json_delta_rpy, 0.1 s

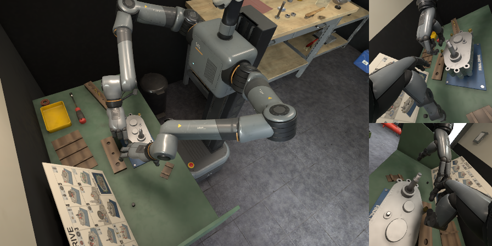R 576 75 965, 1 8 -100, 35 93 8, 9, tips 17 28 108, 26 65 109, 6 44 75, -13 40 66. L 561 220 979, 0 -1 -100, -64 77 0, 96, tips 17 22 117, 30 -115 118, 6 -116 119, -19 -116 116. Base. Camera 689 599 1807, -37 -44 -82, -85 52 10

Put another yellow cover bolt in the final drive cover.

{"right": {"position": {"x": 0.1, "y": 0.0, "z": 6.4}}}
